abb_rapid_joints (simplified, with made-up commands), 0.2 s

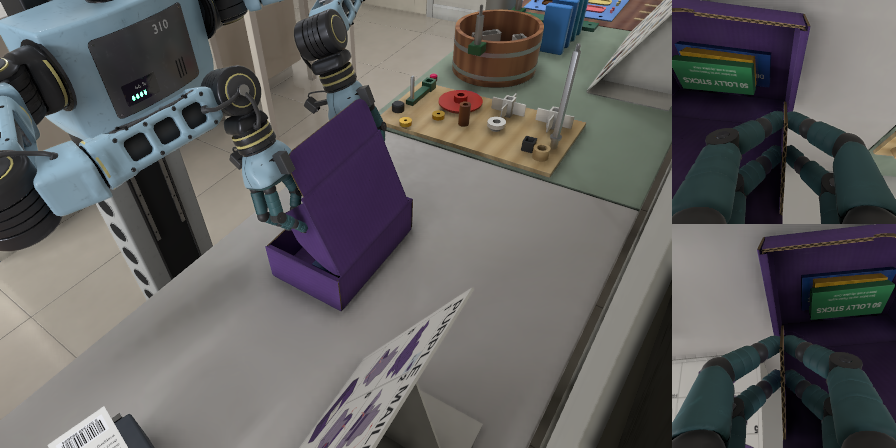R joints 87 34 -85 112 67 -90 -7, 488 -73 958, 38 0 -92, 8 100 3, 0, tips 19 -8 129, 19 5 130, -19 6 130, -19 -7 131. L joints 104 45 -103 118 -104 76 170, 489 136 958, 38 0 -92, -8 100 -4, 0, tips 19 7 130, 19 -5 131, -19 -7 131, -19 5 131. Torso joints 662. Base. Camera 917 -492 1486, -47 57 -67, 81 58 -8
T_ROB_R: MoveAbsJ [86.8,33.5,-84.6,112.0,66.8,-89.6,-7.3], v10, fine, tool0;
T_ROB_R: g_MoveTo 0.0;
T_ROB_R: Set_thumb [18.6,-7.8,129.4];
T_ROB_R: Set_index [18.6,5.1,130.4];
T_ROB_R: Set_middle [-18.6,5.9,130.3];
T_ROB_R: Set_ring [-18.6,-6.6,130.5];
T_ROB_L: MoveAbsJ [103.7,45.4,-102.6,117.6,-104.4,76.3,169.7], v10, fine, tool0;
T_ROB_L: g_MoveTo 0.0;
T_ROB_L: Set_thumb [18.7,7.5,129.7];
T_ROB_L: Set_index [18.6,-5.5,130.6];
T_ROB_L: Set_middle [-18.6,-7.1,131.0];
T_ROB_L: Set_ring [-18.6,5.3,131.2];
Set_torso [662.4];
Set_base [0.0,0.0,0.0];

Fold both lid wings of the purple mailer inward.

T_ROB_R: MoveAbsJ [86.0,35.7,-89.3,120.1,56.8,-87.0,-0.1], v200, fine, tool0;
T_ROB_R: Set_thumb [18.6,9.6,119.9];
T_ROB_R: Set_index [18.6,-21.6,112.1];
T_ROB_R: Set_middle [-18.6,-22.6,110.9];
T_ROB_R: Set_ring [-18.6,22.3,112.0];
T_ROB_L: MoveAbsJ [89.5,49.4,-92.9,126.0,-120.9,80.6,174.4], v300, fine, tool0;
T_ROB_L: Set_thumb [18.7,-10.9,119.3];
T_ROB_L: Set_index [18.6,22.0,112.4];
T_ROB_L: Set_middle [-18.6,23.0,110.5];
T_ROB_L: Set_ring [-18.6,-24.7,110.3];
Set_torso [658.4];
